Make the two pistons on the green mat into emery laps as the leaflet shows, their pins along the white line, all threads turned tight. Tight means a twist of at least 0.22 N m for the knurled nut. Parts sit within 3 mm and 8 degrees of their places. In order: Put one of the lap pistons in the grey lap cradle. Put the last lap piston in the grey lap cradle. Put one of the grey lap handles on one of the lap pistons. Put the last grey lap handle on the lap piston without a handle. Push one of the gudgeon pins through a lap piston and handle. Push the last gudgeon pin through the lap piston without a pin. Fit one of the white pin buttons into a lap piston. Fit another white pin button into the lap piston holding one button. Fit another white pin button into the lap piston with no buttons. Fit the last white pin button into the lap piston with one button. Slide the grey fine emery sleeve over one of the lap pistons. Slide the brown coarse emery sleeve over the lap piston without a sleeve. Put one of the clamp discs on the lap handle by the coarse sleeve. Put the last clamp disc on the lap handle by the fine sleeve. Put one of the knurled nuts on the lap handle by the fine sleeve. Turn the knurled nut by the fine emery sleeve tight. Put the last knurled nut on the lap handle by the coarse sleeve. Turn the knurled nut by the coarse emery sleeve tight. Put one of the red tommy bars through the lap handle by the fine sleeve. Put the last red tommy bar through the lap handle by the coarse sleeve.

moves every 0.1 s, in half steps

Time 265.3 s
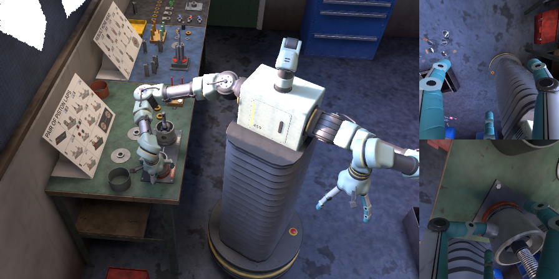C548 R448837506502595530507470595090t500486626i564535642m437535642e438773560 L612753416500600500402500478142t500582647i571459647m429459647e675724425

R502494519542498496500
R503494525533500499500
R502494529527500499500
R502496531518500500500
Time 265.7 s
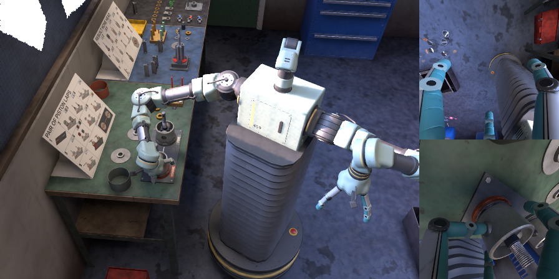C548 R448836510503588547507453588090t500487627i564535642m437535642e437771552 L612753416500600500402500478142t500582647i571459647m429459647e675724425

R503498527515500499500
R503498523511500498500
R503498517508500500500
hold
